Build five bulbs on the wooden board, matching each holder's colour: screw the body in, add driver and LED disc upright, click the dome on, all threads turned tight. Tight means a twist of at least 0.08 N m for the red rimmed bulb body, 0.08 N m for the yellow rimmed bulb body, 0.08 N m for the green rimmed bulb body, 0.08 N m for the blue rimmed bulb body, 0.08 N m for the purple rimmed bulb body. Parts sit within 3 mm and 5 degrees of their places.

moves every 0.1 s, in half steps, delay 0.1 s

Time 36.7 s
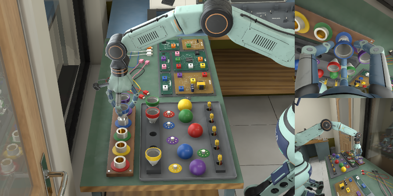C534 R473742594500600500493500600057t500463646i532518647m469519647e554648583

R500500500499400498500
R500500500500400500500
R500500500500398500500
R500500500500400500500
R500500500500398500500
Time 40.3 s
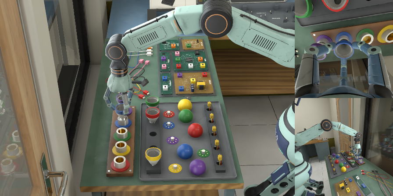C534 R473743594500600500424501435047t500469646i527515647m473516646e554649583

R498500501499610503500
R498500501499610503500
R500500500500610500500
R500500500500610500500
R500500500498608501500
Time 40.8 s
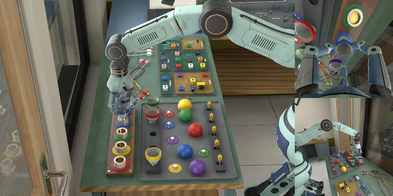C534 R473743594500600500406500533046t500469646i527515647m473515646e554649583

R500500500498610501500
R498500501500610500500
R498500501500610500500
R500500500501612502500
R500500500501610502500
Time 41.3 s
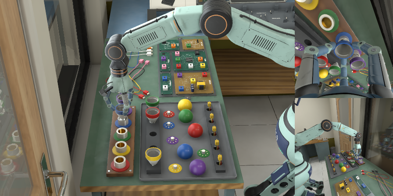C534 R473743594500600500472501596046t500469646i527515647m473515646e553649583

R500500500500610500500
R500500500500610500500
R500500500500608500500
R500500500500610500500
R500500500501610502500
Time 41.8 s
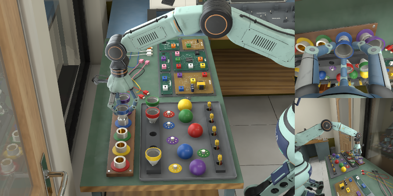C534 R473743594500600500576500565046t500469646i527515647m473515646e553649583

R500500500501608502500
R500500500500596500500
R500500500500560500500
R500500500500522500500
hold
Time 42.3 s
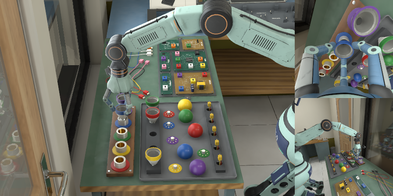C534 R473743594500600500600500503046t500469646i527516647m473515646e554649583

hold
R500500500500496500500t500504499i494497499m506497499
R500500500500492500500t500499500i500500501m501500500
R500500500500474500500t500498500i502501500m498501500
R500500500500452500500t500496500i503502500m497502500
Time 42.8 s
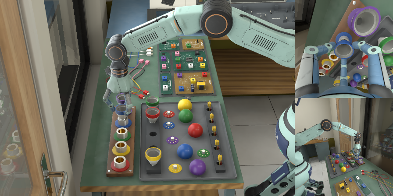C534 R473743594500600500600500509049t500468646i528516647m472516647e554649583

R500500500500428500500t500496500i503502499m497502500
R500500500500408500500i503502500
R500500500500400500500
R500500500502396499500i501500500
R500500500502396499500
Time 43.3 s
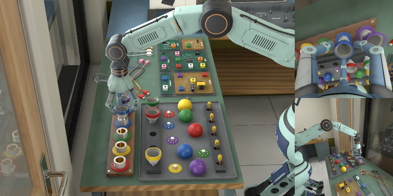C534 R473743594500600500564500577057t500463647i531519647m469518647e554649583

R500502500500398500500
R500500500500396500500
R500500500500396500500
R500500500499398498500
R500500500501396497500
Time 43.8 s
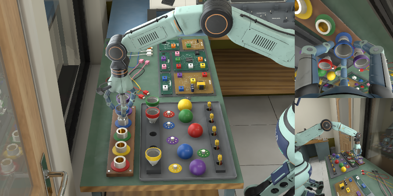C534 R473743594500600500471500596057t500463647i532518647m468518647e554649583

R500500500500398500500
R500500500500396500500
R500500500500396500500
R500500500500398500500
R500500500500396500500
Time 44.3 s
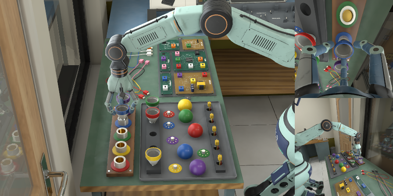C534 R473743594500600500404500529057t500463647i532518647m468518647e554649583

R500500500502396499500
R500500500502398499500
R500500500500398500500
R500500500500398500500
R500500500500396500500
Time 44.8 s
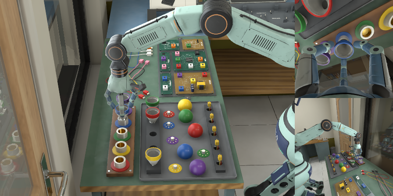C534 R473743594500600500423500437057t500463647i532518647m468518647e554649583

R500500500502396499500
R500500500502398499500
R500500500500398500500
R500500500500396500500
R500500500500398500500
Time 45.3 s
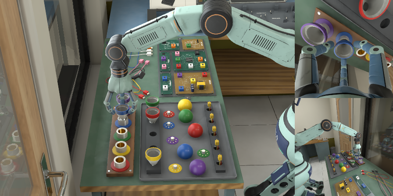C534 R473743594500600500510500401057t500463647i532518647m468518647e554649583

R500500500502404499500
R500500500502440499500
R500500500500478500500
R500500500
hold
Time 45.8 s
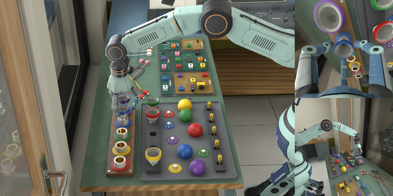C534 R473743594500600500562500422057t500463647i532518647m468518647e554649583

Rt500505500i495497500m505498500
R500500500500502500500
R500500500500504500500t500505500i495497500m505498500
R500500500500508500500t500505500i499500500m501499500
R500500500500514500500t500502500i496498499m503498499
R500500500500528500500t500505498i492496497m507495497
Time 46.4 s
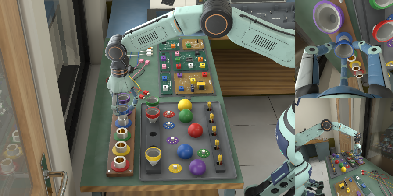C534 R473743594500600500559500419049t500468647i529516647m472517647e554649583

R500500500500548500500t500508497i487493495m512493496
R500500500500574500500m512493496
R500500500500598500500
R500500500498608501500
R500500500498608501500
